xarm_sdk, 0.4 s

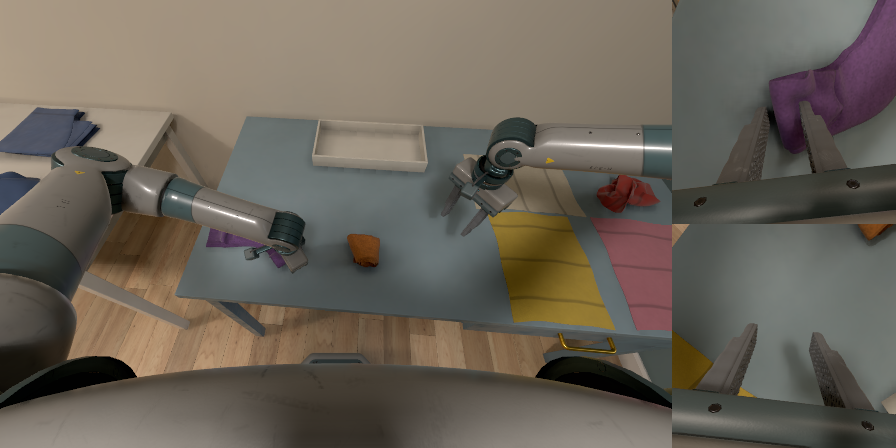R 503 -313 988, 1 0 -100, 84 55 1, 60. L 466 143 841, 21 15 -97, 79 55 26, 35. Base. Head 0 58. Camera 125 -1 1582, 53 0 -85, 0 -100 0
right.set_servo_cartesian([502.6, -313.1, 988.0, 179.6, 0.1, 123.1])
right.set_gripper_position(399)
left.set_servo_cartesian([466.0, 143.0, 841.1, 165.0, -0.1, 124.8])
left.set_gripper_position(234)
base.move(0.0, 0.0, 0.0)
head.move(0.0, 58.0)

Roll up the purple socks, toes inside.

right.set_servo_cartesian([502.6, -313.0, 987.9, 179.6, 0.1, 123.0])
left.set_servo_cartesian([471.1, 146.5, 838.7, 163.4, 0.1, 124.8])
left.set_gripper_position(154)
base.move(0.1, 0.0, 0.0)
head.move(0.1, 57.9)
